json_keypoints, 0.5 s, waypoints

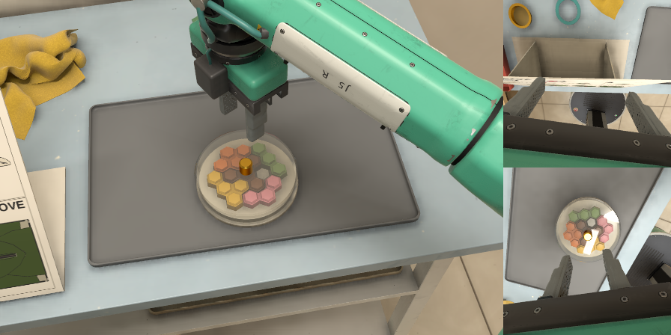R 639 -185 153, 1 0 -100, -79 -61 -1, 42. L 619 219 333, 0 0 -100, 0 -100 0, 110. Camera 202 -207 701, 55 2 -83, -1 -100 -3
{"right": {"points": [638.1, -185.6, 273.2, 663.6, -166.6, 153.4, 614.4, -204.1, 153.0]}, "left": {"points": [618.8, 218.6, 452.7, 618.6, 153.7, 332.6, 618.6, 283.7, 332.7]}}

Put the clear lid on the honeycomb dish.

{"done": true}
